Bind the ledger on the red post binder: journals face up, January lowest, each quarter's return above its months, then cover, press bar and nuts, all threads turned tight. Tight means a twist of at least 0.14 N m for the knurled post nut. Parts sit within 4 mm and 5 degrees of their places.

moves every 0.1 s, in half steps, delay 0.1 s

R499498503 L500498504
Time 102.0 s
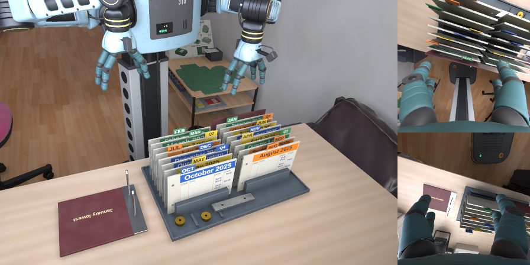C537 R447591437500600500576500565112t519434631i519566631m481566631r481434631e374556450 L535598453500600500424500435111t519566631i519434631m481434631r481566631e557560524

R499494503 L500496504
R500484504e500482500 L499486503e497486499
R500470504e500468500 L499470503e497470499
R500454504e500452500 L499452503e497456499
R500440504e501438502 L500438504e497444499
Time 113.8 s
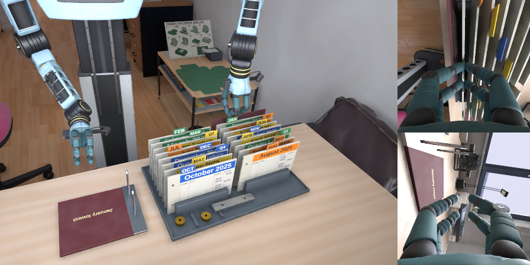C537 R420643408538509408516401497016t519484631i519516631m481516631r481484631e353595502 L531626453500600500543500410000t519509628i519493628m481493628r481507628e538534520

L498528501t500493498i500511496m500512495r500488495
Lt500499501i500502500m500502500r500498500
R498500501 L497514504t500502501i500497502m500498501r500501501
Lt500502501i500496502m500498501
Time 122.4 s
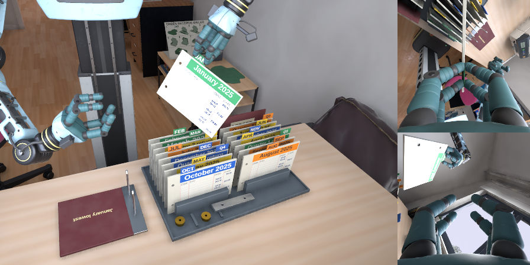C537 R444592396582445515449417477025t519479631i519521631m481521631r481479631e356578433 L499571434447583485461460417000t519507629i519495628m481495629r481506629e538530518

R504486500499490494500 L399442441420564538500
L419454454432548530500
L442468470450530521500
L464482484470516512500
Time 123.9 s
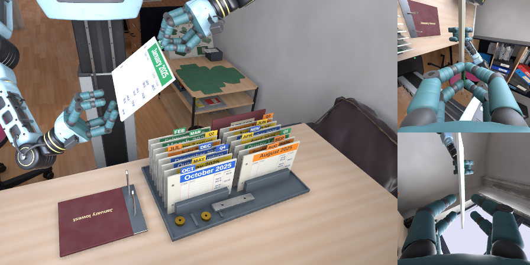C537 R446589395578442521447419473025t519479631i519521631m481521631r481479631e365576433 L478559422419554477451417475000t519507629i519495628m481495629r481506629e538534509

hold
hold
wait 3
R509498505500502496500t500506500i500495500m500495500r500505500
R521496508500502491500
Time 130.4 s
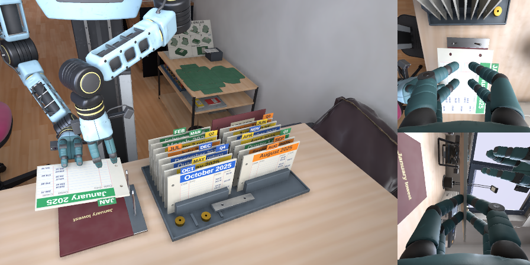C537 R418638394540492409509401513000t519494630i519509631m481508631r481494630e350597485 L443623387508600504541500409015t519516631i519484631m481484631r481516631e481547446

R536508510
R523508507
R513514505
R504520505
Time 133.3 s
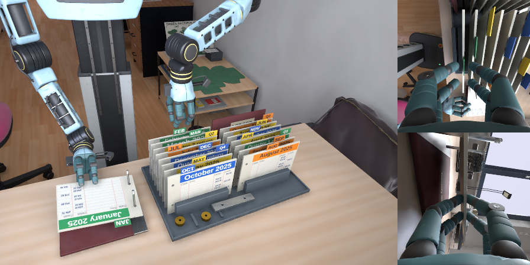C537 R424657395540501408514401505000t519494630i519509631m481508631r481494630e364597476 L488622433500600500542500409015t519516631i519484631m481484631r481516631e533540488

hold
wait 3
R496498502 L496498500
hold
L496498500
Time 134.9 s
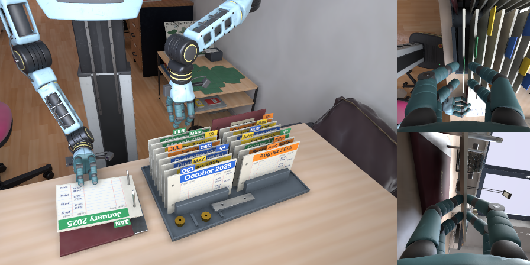C537 R424657395540501408514401505000t519494630i519509631m481508631r481494630e364597476 L488622433500600500543500409015t519516631i519484631m481484631r481516631e533540488

R496498502t500501500i500501500m500499500r500499500 L498520501t500489495i500516493m500518492r500483493
R495498503t500498500i500502500m500502500r500498500 L498536501t500496499i500506498m500507498r500494498
R490498502t500496500i500504500m500504500r500496500 L499546503t500489496i500517492m500517492r500483492
R471498505t500491500i500506500m500507500r500494500 L499542503t500503502i500498502m500498502r500501501
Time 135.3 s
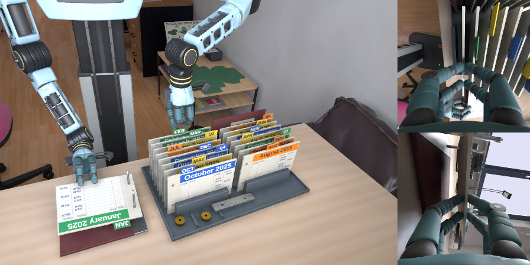C537 R424657395540501408514401505003t519492631i519512632m481510631r481491631e364597476 L488626433500600500542500409000t519509629i519493628m481493628r481507628e533541487

R453498509t500491500i500506499m500507500r500493500 L497530504499500498500t500494498i500510496m500511495r500488495
R436498510t500494500i500503500m500504500r500493500 L497518504t500504502i500493504m500494503r500505503
R434500511t500498500r500495500e440502517 Lt500500501i500499502m500500501r500499501
R445500506 Li500498502
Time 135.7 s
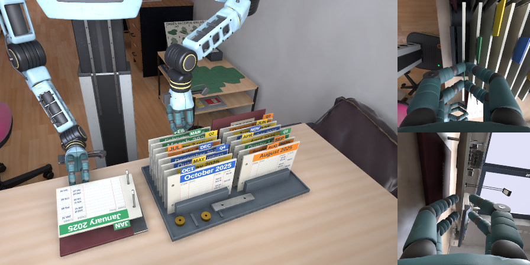C537 R417657397540501408514401505017t519484631i519517631m481516631r481482631e358598479 L487629433500600499543499410000t519509629i519495627m481495627r481506628e532543487

R464500504 Lt500499499i500502499r500496499
Rr500502500 Lt500498499i500505498m500505498r500494497
Rr500503500 Li500504498
Lt500499500m500504499r500495498
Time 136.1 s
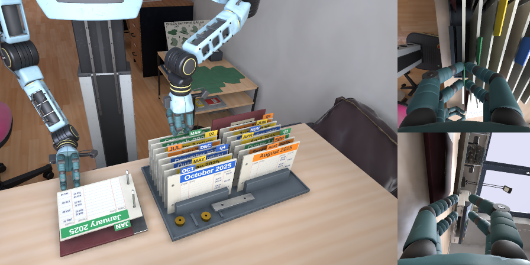C537 R411657397540501408514401504016t519484631i519516631m481516631r481481631e352598480 L488631433500600500543500410000t519509629i519493629m481493629r481508629e532544486

Li500503499
Lt500501500m500503499r500496499
Li500502500m500502499r500497499
Li500501500r500498499
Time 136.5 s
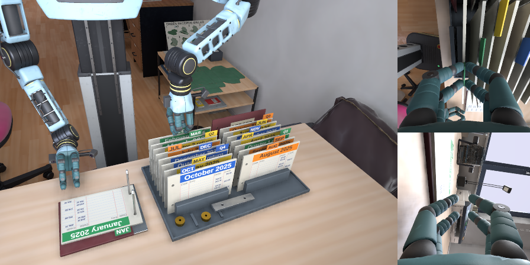C537 R411657397540501408514401505016t519484631i519516631m481516631r481484631e352598480 L488631433500600500543500410000t519510630i519493629m481493629r481508629e532544486

Li500499500m500501499
R498496501t500495500i500505500m500505500r500495500 Lt500496499i500504498m500505498r500493498
R498480501 Lt500490495i500515492m500515492r500483491
R498460501r500496500 Lt500489495i500516492m500516491r500483491
R501440502501496497500 Lt500489495i500517491m500519490r500481490
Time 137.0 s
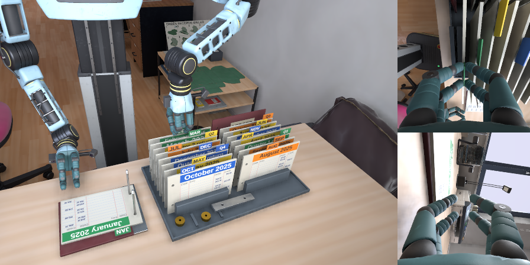C537 R411656397540501408514401505022t519480631i519519631m481519631r481481631e351598481 L488631433500600500543500410000t519508629i519494629m481494629r481507629e532544486

R503432501500492496500 Lt500489495i500518490m500519489r500481489
R509438500498486492500 Li500519489m500520488r500479488
R513450498498480490500 Lt500488494m500521488
R517456499498474486500 L498494501t500487494i500520488m500522487r500477487
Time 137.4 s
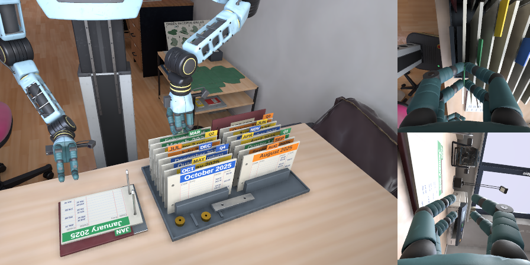C537 R412646397543501410511401504026t519479631i519521631m481521631r481479631e344597486 L488631433500600500543500410000t519507629i519495628m481494629r481507629e532544486

R521454499497468484500 L498486501t500486493i500521487m500523486r500476486
R527448496497464479500 L498460501i500522486m500524485r500475485
R531440496496458478500 L498426501t500485492i500523485m500525484r500474484
R536434496497452475500 L498382501t500484491i500524484m500526483r500474482
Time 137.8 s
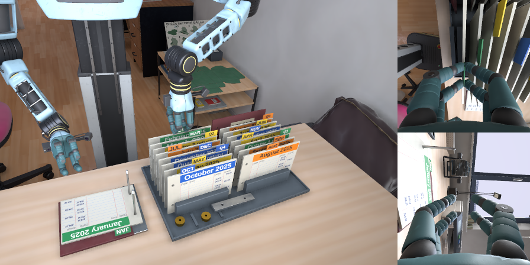C537 R416639397557496418502400507026t519479631i519521631m481521631r481479631e337595481 L488629433500600500543500410000t519507629i519495628m481494629r481506629e532543487

R540426496498446472500 L498346501i500525483m500527482r500473481
R545420496497438470500 L497320504t500483490i500526482m500528481r500472480e516436524
R547414496498434468500 L497310504i500527481m500528480r500471480
R550410494497430466500 L497324504503502501500t500482490i500528480m500529479r500470479
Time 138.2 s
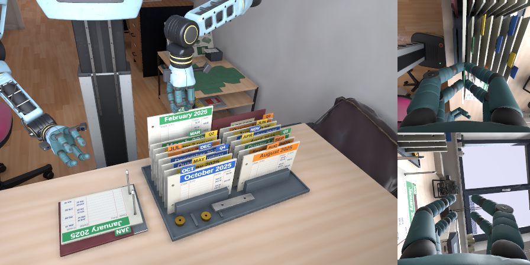C537 R423627397576484437485401506026t519479631i519521631m481521631r481479631e330591467 L488607433500600499543499410000t519507629i519495628m481495629r481506629e535535491

R552408493496430464500 L498348501502506504500t500481489i500529479m500530478r500469478
R552408493497430466500 L497390495497522512500m500531477r500468477
R551412496496434469500 L497430484491540524500
R549418497497438470500 L494464474484564536500
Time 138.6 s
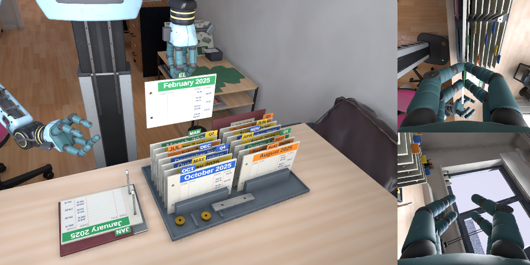C537 R432612396589467469465406498026t519479631i519521631m481521631r481479631e332586450 L487582432498600499539499408000t519507628i519495628m481495629r481506629e536528493

R545426496496444473500 L494482465473582546500
R540432496497450475500e591470444 L493484461461592549500
R536440496497456479500e594472455 L493478457451596550500
R530448499498464481500e588474467 L493466457441594548500
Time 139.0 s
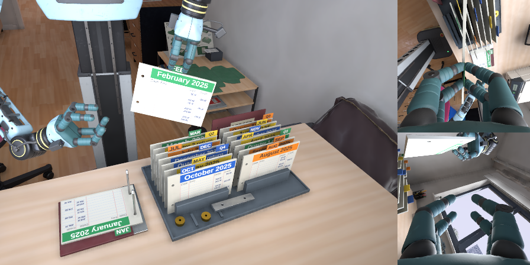C537 R440599396588452499453413485026t519479631i519521631m481521631r481479631e345581438 L486577427473596493500493400000t519507628i519495628m481495629r481506629e537529498

R524456500499470485500 L492452455432592548500
R518464500498476487500 L492442455424586545500
R513472500499482489500 L489436454419580543500
R509480500498488492500 L491440458419568539500
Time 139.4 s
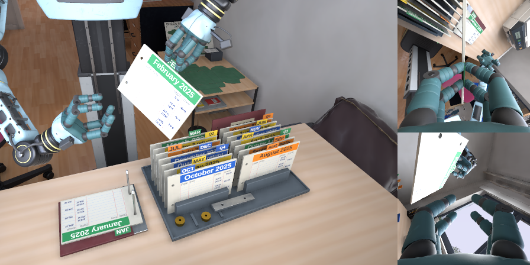C537 R444592395582445516448418477026t519479631i519521631m481521631r481479631e358578433 L484570419442580485458455422000t519507628i519495628m481495629r481506629e537531501

R505488502500492496500 L491450462423556534500
L492464475441538526500
R497496504 L493476486459524517500
L495486494
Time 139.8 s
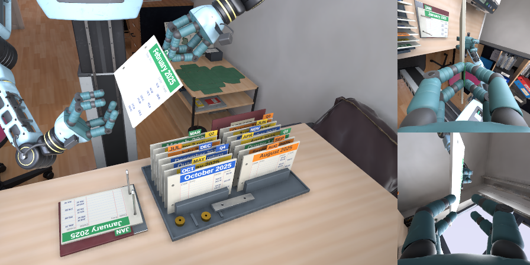C537 R446589395579442520447419474026t519479631i519521631m481521631r481479631e364576433 L483561413422559479450421465000t519507628i519495628m481495629r481506629e537533500

hold
hold
hold
hold
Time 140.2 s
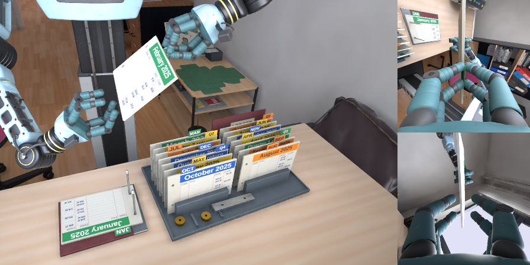C537 R446589395579442521447419474026t519479631i519521631m481521631r481479631e363576433 L482560412419554478451416475000t519507628i519495628m481495629r481506629e537534500

Lr500468475
hold
hold
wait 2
R507498506499500494500t500504500i500494500m500495500r500505500
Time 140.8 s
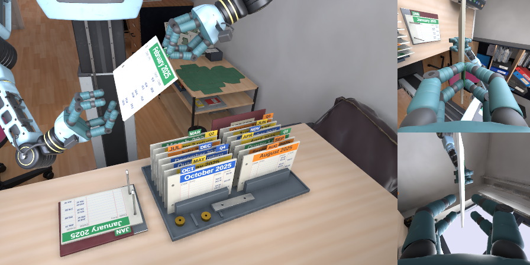C537 R446589395579442521447419474026t519479631i519521631m481521631r481479631e363576433 L482560412419554478451416475000t519507628i519495628m481495629r481506629e537534500

R520494510500502491500
R534484515499502489500t500504500m500495500r500505500
R541474516t500504500i500494500m500495500r500505500
R533474513t500504500i500494500m500495500r500505500
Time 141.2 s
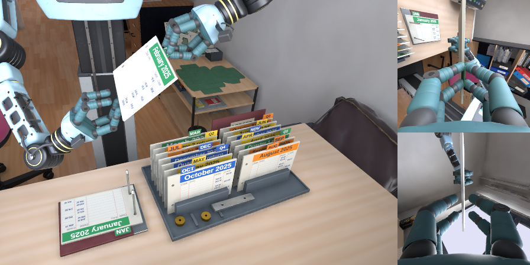C537 R450588396576439520444421474017t519483631i519516631m481516631r481484631e369576434 L482560412419554478451416475000t519507628i519495628m481495629r481506629e537534500

R520480510t500504500m500495500r500505500
R508488507t500504500i500494500m500495500r500505500
Rt500504500i500494500m500495500r500505500
Rt500504500i500494500m500495500r500505500
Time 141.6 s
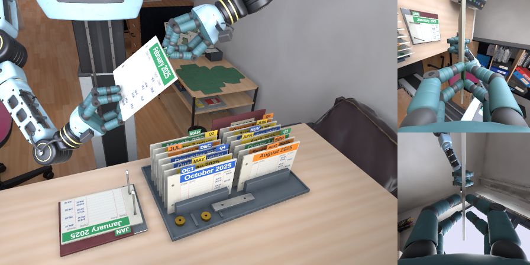C537 R454585398576438520443422474006t519488631i519510631m481511631r481489631e370576434 L482560412419554478451416475000t519507629i519495628m481495629r481506629e537534500

Rt500504500i500499500m500495500r500501500
Rt500501500i500497499m500498499r500503499
Rt500510495i500482490m500484491r500517491
Rt500519489i500469480m500471481r500531481
Rt500524484i500462470m500464472r500538471
Rt500523485i500463471m500465473r500537472
Rt500522486r500536473
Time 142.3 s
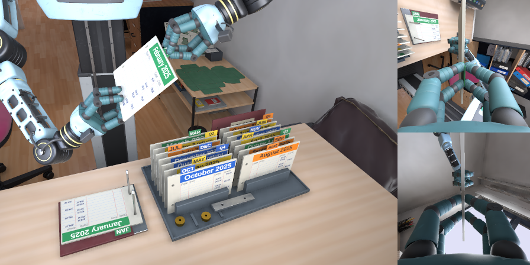C537 R454585398576438520443422474000t519492630i519506631m481507630r481492631e369576434 L482560412419554478451416475000t519507629i519495628m481495629r481506629e537534500

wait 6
Lt500490495i500516491m500518490r500482489
L499496503t500501500i500501500m500501500r500499500
L504494503t500502500i500498500m500498500r500502500
R495498504 L510490506t500503500i500496500m500496500r500504500
L529476510
L545462516504498498500
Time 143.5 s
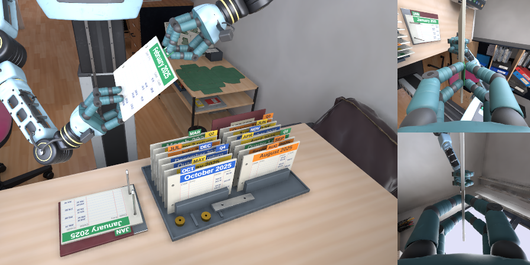C537 R454585398576438520443422474000t519492630i519506631m481507630r481492631e369576434 L483559412419554478452416475001t519510629i519492629m481492629r481509630e537534500

R495496503500502500500 L544450514514490493500r500501500
R490496502501506502500 L528446509531482485500t500502501i500497501m500497501r500503501
R479502501502522508500 L496450495552466475500t500503501i500495502m500495501r500504501
R461512501501538517500 L463462482568450466500t500504501i500494502r500504501
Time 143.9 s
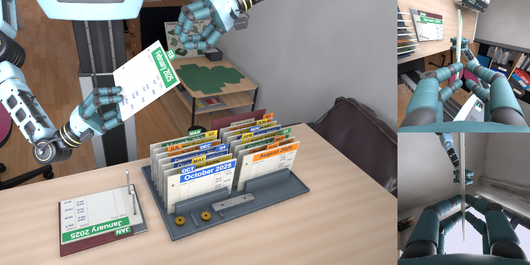C537 R453585398576438519443422475000t519492629i519506631m481507630r481492630e367576434 L490552414421558478450420467004t519511629i519491629m481490629r481511630e537532502

R440530500502560528500 L430494465575434458500t500503501m500496501r500503501
R425552500502576537500 L407528453577424452500t500502501i500497501r500502501e460454388
R417582502502586541500 L393566447572416451500m500498501e446454377
R418610504504590545500 L389600444564410448500t500501501e425458365
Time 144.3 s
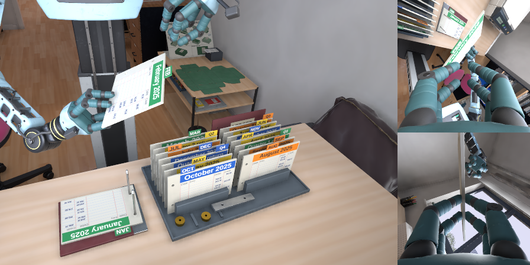C537 R446590397586449494448415490000t519492629i519506631m481507630r481492630e344581439 L482551409442580485454453425013t519515630i519485630m481485630r481515631e534526489

R419638503504592545500 L389636442555406443500
R419656503504592545500 L388668440545402441500
R421656502504594545500 L388700440533404440500
R421648502506594546500e564546649 L387724443524410442500
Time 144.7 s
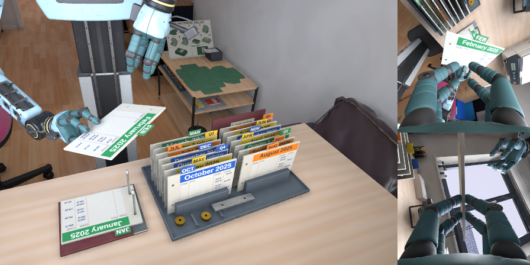C537 R433610395581470450471405510000t519492629i519506631m481507630r481492630e333590460 L465571399475597495493493401015t519516631i519485631m481484631r481516631e520521466

R428624501506588541500 L393730447515428453500
R437600503506576537500 L401716454506448466500
R454568506506556526500 L423672468501470479500
R472542507504536518500 L447620481
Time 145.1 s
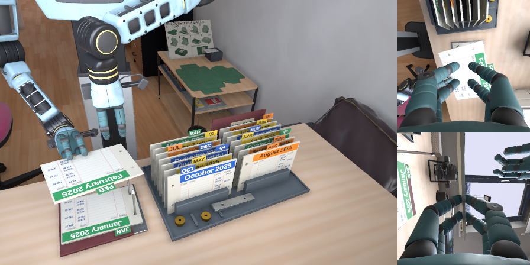C537 R421632394553487416500401516000t519492629i519506631m481507630r481492630e343597481 L448607389504600504535502406015t519516631i519485631m481484631r481516631e491533447

L470568492
Rt500521488
hold
R501500502
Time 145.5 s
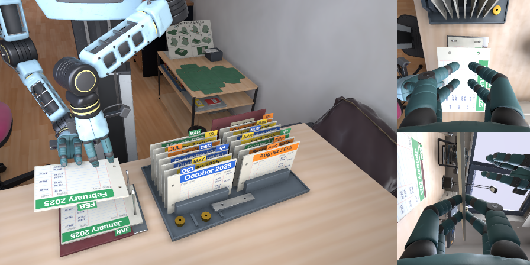C537 R417637394541492409510401513000t519492629i519506631m481507630r481492630e349597486 L442622386508600504541500409015t519516631i519485631m481484631r481516631e477542445

L501502502
hold
hold
hold
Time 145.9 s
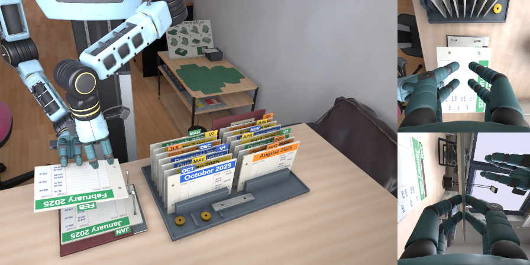C537 R417638394540492409510401513000t519492629i519506631m481507630r481492630e349597487 L442623386508600504541500409015t519516631i519485631m481484631r481516631e477542445

hold
hold
R504498500 L502500504
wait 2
L502498504
hold
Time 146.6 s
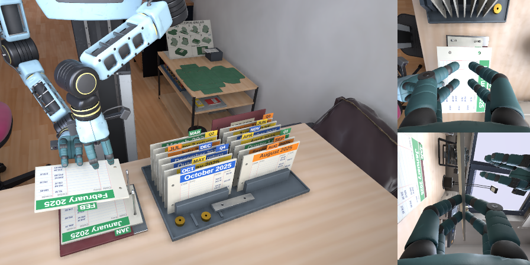C537 R418638394540492409510401513000t519492629i519506631m481507630r481492630e349597486 L442623386508600504541500409015t519516631i519485631m481484631r481516631e477542445

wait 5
R506500504497500499500
R515502508496502497500
R528506513496502495500
R537510518494502496500
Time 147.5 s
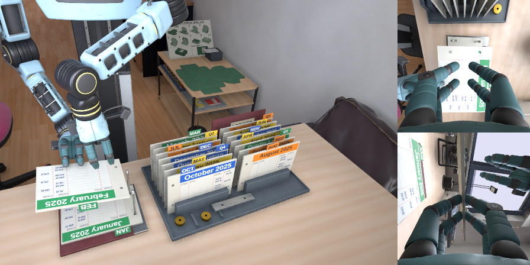C537 R419638394540491409510401513000t519492629i519506631m481507630r481492630e350598486 L442623386508600504541500409015t519516631i519485631m481484631r481516631e477542445

R535512519494502496500
R527510516
R516512510496500497500
R507516506t500521489m500464472
